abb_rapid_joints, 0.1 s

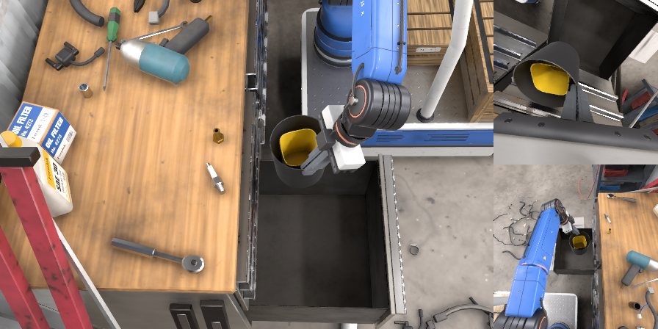R joints -88 19 86 -26 73 80, 415 654 623, 42 4 -90, -24 97 -7, 2. Camera 446 1126 1658, 9 -42 -90, -100 -4 -8
MoveAbsJ [-87.8,19.3,86.2,-26.3,72.9,80.5], vmax, fine, tool0;
g_MoveTo 2.0;

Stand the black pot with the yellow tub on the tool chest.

MoveAbsJ [-88.0,18.1,81.4,-25.5,76.9,74.8], vmax, fine, tool0;
g_MoveTo 0.1;
